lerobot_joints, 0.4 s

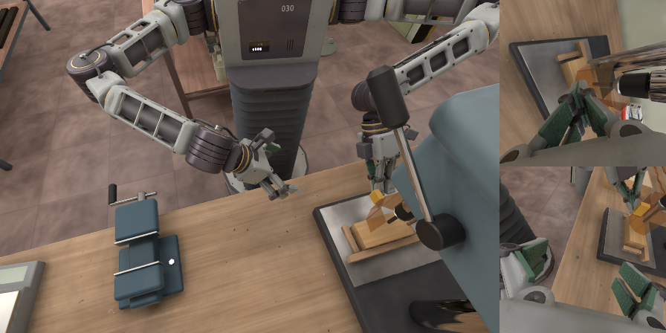R joints 89 42 -86 96 -56 67 -56, 553 -13 1118, -16 66 -74, 97 23 -1, 112. L joints 113 57 -114 124 51 -75 -1, 607 239 1098, 68 18 -71, 69 17 71, 0. Torso joints 391. Camera 848 -85 1655, -51 -1 -86, 4 100 -4
{"right_j1.pos": 89.3, "right_j2.pos": 42.1, "right_j3.pos": -85.8, "right_j4.pos": 95.6, "right_j5.pos": -55.7, "right_j6.pos": 67.3, "right_j7.pos": -55.9, "right_grip.pos": 100, "left_j1.pos": 112.5, "left_j2.pos": 56.8, "left_j3.pos": -114.1, "left_j4.pos": 124.3, "left_j5.pos": 51.2, "left_j6.pos": -74.6, "left_j7.pos": -0.9, "left_grip.pos": 0, "t1.pos": 390.7}

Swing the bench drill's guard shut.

{"right_j1.pos": 89.5, "right_j2.pos": 42.1, "right_j3.pos": -85.8, "right_j4.pos": 96.0, "right_j5.pos": -55.9, "right_j6.pos": 67.2, "right_j7.pos": -55.6, "right_grip.pos": 100, "left_j1.pos": 115.5, "left_j2.pos": 61.6, "left_j3.pos": -115.0, "left_j4.pos": 132.4, "left_j5.pos": 51.2, "left_j6.pos": -77.5, "left_j7.pos": 0.6, "left_grip.pos": 0, "t1.pos": 390.6}
